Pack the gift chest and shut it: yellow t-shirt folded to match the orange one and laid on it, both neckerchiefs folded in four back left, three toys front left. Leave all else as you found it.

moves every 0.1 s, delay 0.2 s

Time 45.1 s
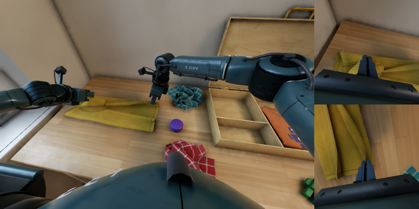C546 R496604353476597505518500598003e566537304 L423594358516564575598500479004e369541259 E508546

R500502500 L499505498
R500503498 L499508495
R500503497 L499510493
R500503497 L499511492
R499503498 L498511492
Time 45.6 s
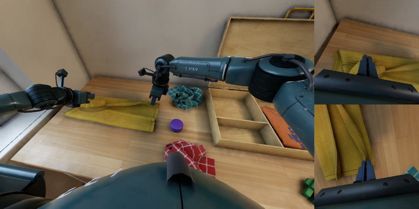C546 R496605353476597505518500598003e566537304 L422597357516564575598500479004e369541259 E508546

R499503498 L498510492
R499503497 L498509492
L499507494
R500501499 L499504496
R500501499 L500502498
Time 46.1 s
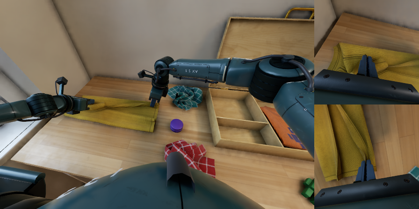C546 R496607351476597505518500598003e567538304 L421602353516564575598500479004e369542257 E508546

L500501500
hold
hold
R500499501 L501496502
R500498502 L501491505
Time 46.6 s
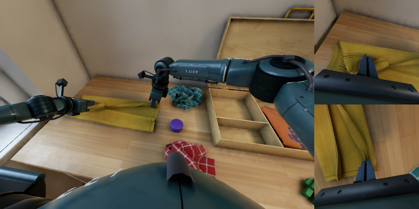C546 R496607351476597505518500598003e567538304 L421603353516564575598500479004e369542256 E508546

R500496503 L502486510
R501495503 L502482514
R501495504 L503479517
R501495504 L503479518
R501495505 L503482519
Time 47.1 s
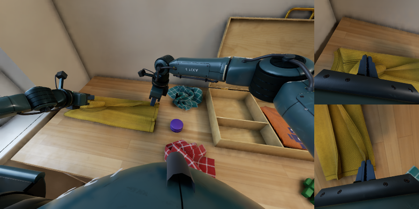C546 R496605352476597505518500598003e567537304 L422597357516564575598500479004e369541258 E508546

R501496505 L503485519
R501498504 L503491519499500500500
R501498504 L503494521497500500500
R501499505 L504496523496500501500
R501499505 L505496525497500501500
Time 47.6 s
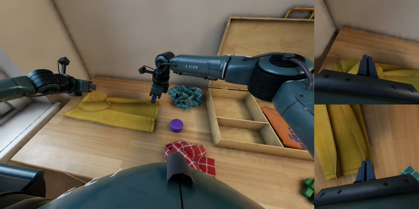C546 R496603355476597505518500598003e566537304 L424589367516565574598500479004e371539266 E508546

R501499505 L505497525497499501500
R501499505 L504497524496499501500
R500499504 L504498522496500501500
R500499504 L503498520497500501500
R501499503 L502499515497500501500
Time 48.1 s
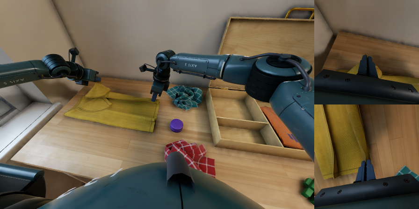C546 R497603357476597505518500598003e564537304 L427588380515571569598500479004e377535279 E508546

R501500502 L501499509497500500500e508492511
Re498497500 L500500502498500500500e503494504
R500500499 L499500496
R499500498 L498502489
R500501497 L497503485
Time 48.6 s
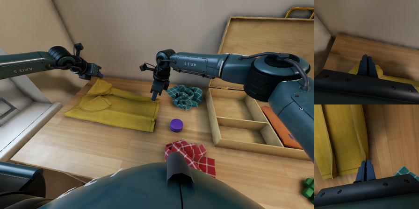C546 R497602358476597505518500598003e563537304 L427587385514574566598500479004e381532286 E508546

R500501497 L496503483
R499501496 L496504481
R499501495 L496504479
R499501495 L496505479
R499501496 L496505481
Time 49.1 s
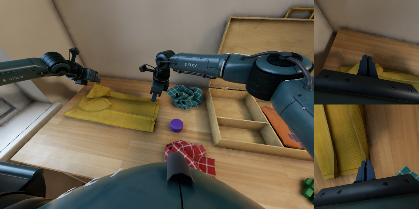C546 R497603356476597505518500598003e564536304 L426589377514574566598500479004e377534280 E508546

R499502496 L496506482
R499502496 L497507483
R499502496 L497508485502500499500
R499502496 L497510485503500499500
R500503496 L497512484503500499500
